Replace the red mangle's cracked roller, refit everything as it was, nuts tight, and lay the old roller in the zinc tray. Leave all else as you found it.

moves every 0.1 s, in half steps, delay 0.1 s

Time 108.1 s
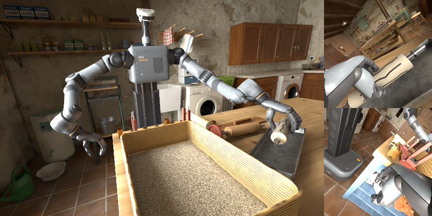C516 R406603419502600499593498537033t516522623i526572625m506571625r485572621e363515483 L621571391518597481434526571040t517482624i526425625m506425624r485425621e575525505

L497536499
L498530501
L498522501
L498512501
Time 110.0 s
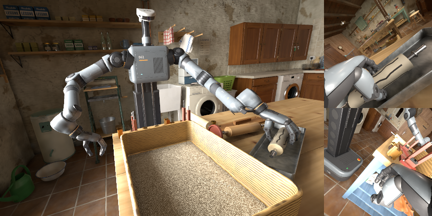C516 R406603420503600499593498537033t516522623i526572625m506571625r485572621e364515483 L621582390518597482435525571055t516489624i527418625m506418625r484418621e570526501

L500450500t500502500i500498500m500497500r500497500
L500440500m500502500r500502500
L496442505500502500500t500497501
L476450525501520502500e542500554
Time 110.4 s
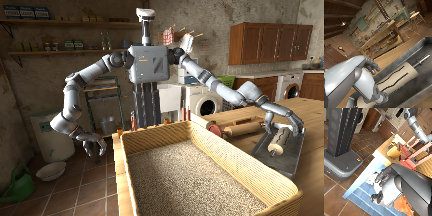C516 R406603420502600499593498537033t516522623i526572625m506571625r485572621e364515483 L620572390518597482435526571065t517494623i527413625m506413625r484413621e573525504

L454460550505540504500e560502588
L437478568508554504500
L427492572508560504500
L423502572508562504500
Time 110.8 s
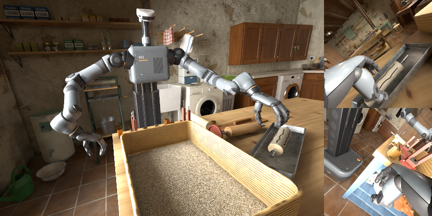C516 R406603420503600499593498537033t516522623i526572625m506571625r485572621e363516483 L610565401511598481459522588062t517493624i527414625m506414625r484414621e584526519

L425506571508562504500
R500500500 L425506571509560503500
L425504571509560503500
L425504571508562502500
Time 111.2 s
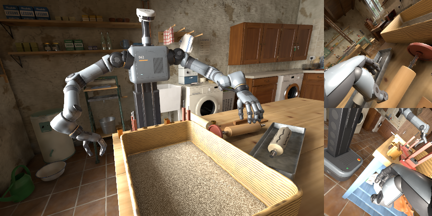C516 R406603420503600499593498537033t516522623i526572625m506571625r485572621e363515483 L594566416502599484501516599062t517493624i527414625m506414625r484414621e593520536

L425506571510562501500
L425506571509560499500
L425504571509560499500
L425504571509560499500
